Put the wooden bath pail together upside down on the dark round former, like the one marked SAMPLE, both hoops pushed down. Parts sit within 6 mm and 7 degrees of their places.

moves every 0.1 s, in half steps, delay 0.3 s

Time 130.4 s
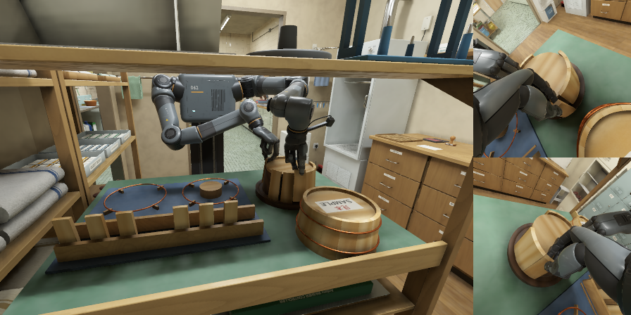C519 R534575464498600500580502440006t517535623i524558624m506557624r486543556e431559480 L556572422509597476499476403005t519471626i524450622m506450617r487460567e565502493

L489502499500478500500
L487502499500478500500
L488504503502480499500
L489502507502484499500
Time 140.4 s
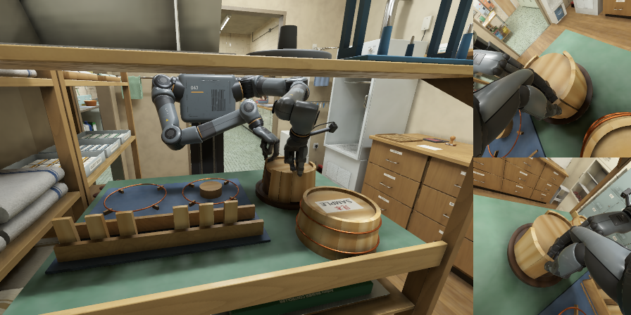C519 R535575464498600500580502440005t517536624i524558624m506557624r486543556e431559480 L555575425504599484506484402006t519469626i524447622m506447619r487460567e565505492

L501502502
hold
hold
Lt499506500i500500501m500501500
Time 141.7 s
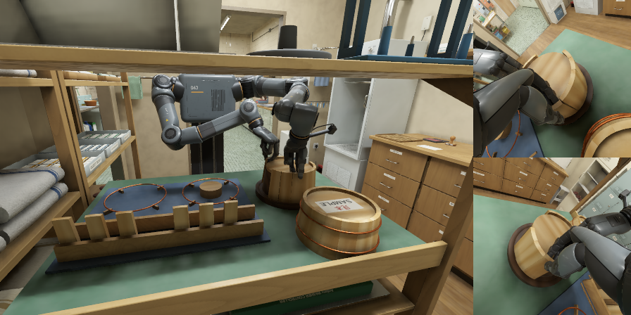C519 R534575464498600500580502440005t518536623i525558624m506557624r486543556e431559480 L555576426504599484506484402023t516487626i524449622m506447619r487460567e565505493

Lt499506499
hold
Rt501511496i500493498m500496498 Lt500501500
Rt500504499i500498500m500499500e495494491 L499500502
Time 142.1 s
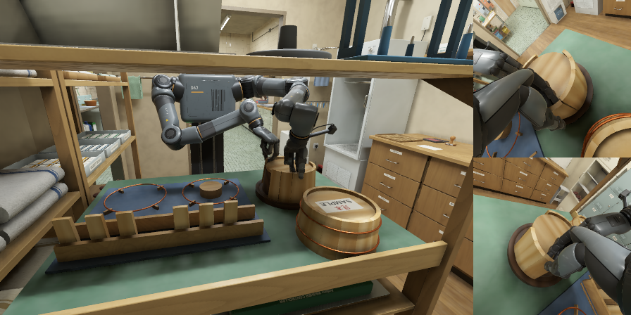C519 R535575464498600500580502440005t518536623i525558624m506557624r486543556e431559480 L555576426504599484506483402032t515496624i524448622m506447619r487460567e565505493

R500502500t500499500i500501500m500501500e494490485 L500500506
Rt500499500m500501500e493488483 L500494506
Rt500499500i500503500m500502500 L499488504
R500500500t500498500i500503500m500503500e494488485 L499478502t500498500
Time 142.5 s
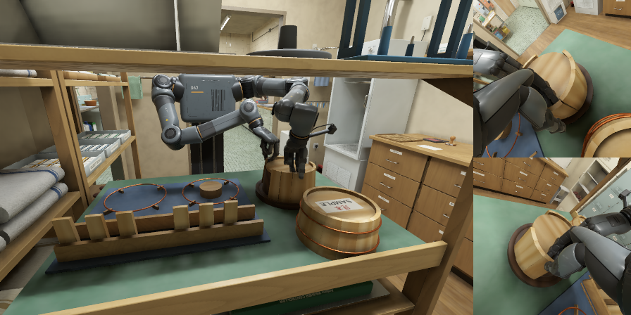C519 R535575464498600500580502440006t518536623i525558625m506558624r486543556e430558479 L555576426504599484506483402035t514499623i524449622m506447619r487460567e565505493

R500496500t500495500i501507500m500506500r500499502e494482479 L499472502t501496500
R500482500t500491500i501512500m500509500r500499505e497474474 L491466498500496500500t501495500
R497466497i501508500r500497507e497466468 L480468495502490499500t501495500
R482462478500506500500i500504500r500498507e484458459 L469478492502470499500t500496500e486488485
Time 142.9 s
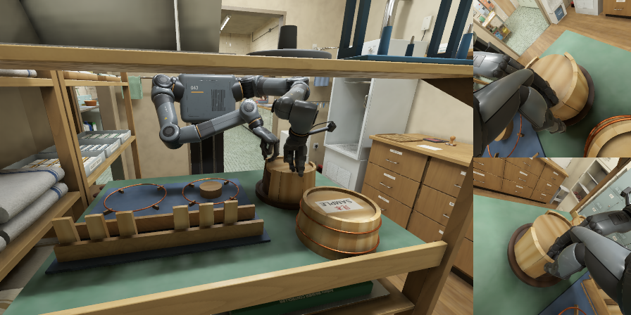C519 R535575464498600500580502440010t517533624i525560624m506560625r486543556e429556476 L555574427504599484506483402036t514499623i524448622m506447619r487460567e566504494

R464466454500514500500r500499505e466454453 L464490489502450501500t500497500e483496484
R450478431499518498500i500499500r500500503 L461496488505440503500e484500488
R440492417499520498500 L459500488505438503500
R432500413500522500500r500500501 L461500488503438503500
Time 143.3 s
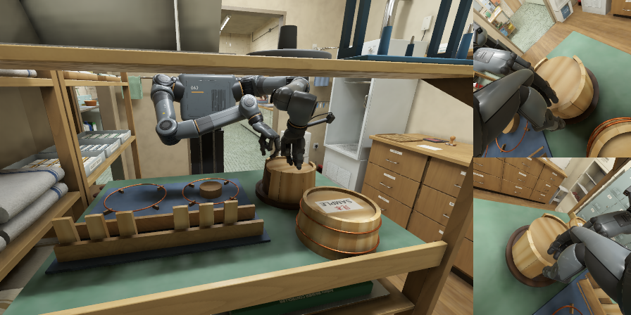C519 R534571463498600500580501439027t517525624i526570624m506568625r487541562e428549469 L552568427505599485512484402031t515494623i524448622m506447619r487460567e565501493

R432496411500522500500 L459498488501438504500
R432498411500520500500 L459498488501438504500
R432498411498518499500 L459498488501438504500
R432500411498518499500 L459498488502438506500e516496512
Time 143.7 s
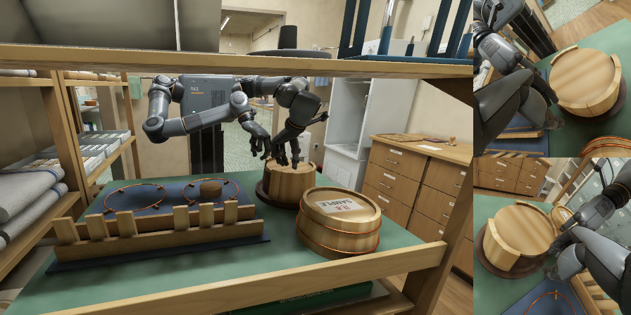C519 R521567445499600500569500427028t517524624i526569624m506569625r487540566e417547464 L543567424510599491558487420029t515492623i524448622m506447619r487460567e563502491

R430498413498518501500 L458498489502438506500e517488518
R427498416498516501500 L457498487499438504500
R424500419498516501500 L457498487499438504500
R422500422498516501500 L454498484500438506500
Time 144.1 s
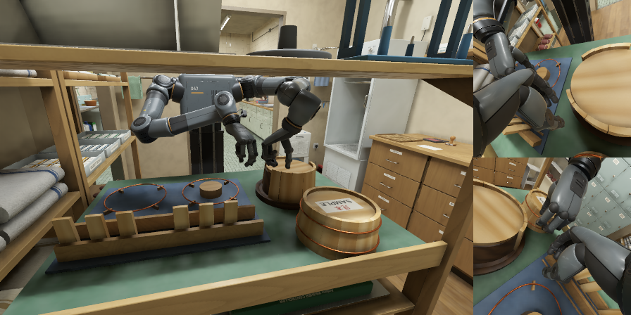C519 R508567428500600500559500419028t517524624i526569624m506569625r487540566e406546463 L535567422511599497585489449028t515492623i524448622m506447619r487460567e565502493

R419500423500516500500 L453498482497438505500
R415500426499514498500 L453500480497438505500e513478517
R419498433498512499500 L455498481497442505500e510478514
R450498460498508501500 L472498487497464503500e507488511
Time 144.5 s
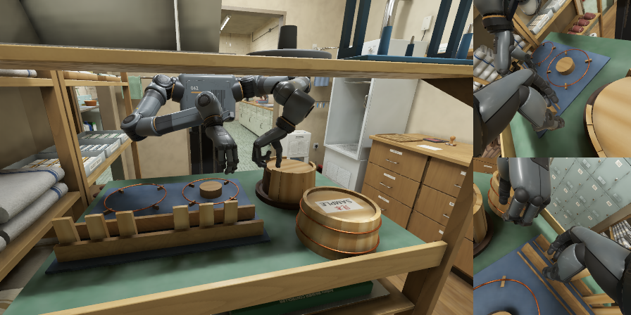C519 R490566408500600499547499412028t517524624i526569624m506569625r487540566e397544463 L524566418507600503600493499028t515492623i524448622m506447619r487460567e569500496

R484500488 Le503498503
hold
hold
L500500500500500500500
